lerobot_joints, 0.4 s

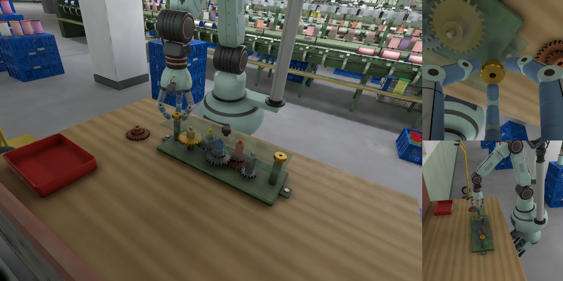R joints -5 2 122 -1 47 95, 351 30 116, 0 0 -100, 1 -100 0, 39, tips 0 -27 147, 24 14 147, -23 14 147. Torso joints 227. Base. Camera 841 449 446, -72 -42 -55, -54 84 8
{"j1.pos": -4.9, "j2.pos": 1.9, "j3.pos": 122.1, "j4.pos": -1.3, "j5.pos": 46.5, "j6.pos": 94.9, "grip.pos": 27, "thumb_x.pos": 0.0, "thumb_y.pos": -27.3, "thumb_z.pos": 146.6, "index_x.pos": 24.0, "index_y.pos": 13.7, "index_z.pos": 146.7, "middle_x.pos": -23.4, "middle_y.pos": 13.9, "middle_z.pos": 146.8, "t1.pos": 227.2, "forward.pos": 0.0, "left.pos": 0.0, "turn_left.pos": 0.0}

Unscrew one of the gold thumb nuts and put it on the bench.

{"j1.pos": -4.9, "j2.pos": 1.7, "j3.pos": 122.4, "j4.pos": -1.4, "j5.pos": 46.0, "j6.pos": 117.0, "grip.pos": 28, "thumb_x.pos": 0.0, "thumb_y.pos": -27.4, "thumb_z.pos": 146.7, "index_x.pos": 24.1, "index_y.pos": 13.9, "index_z.pos": 146.7, "middle_x.pos": -23.7, "middle_y.pos": 14.3, "middle_z.pos": 146.8, "t1.pos": 227.2, "forward.pos": -0.1, "left.pos": 0.0, "turn_left.pos": 0.0}
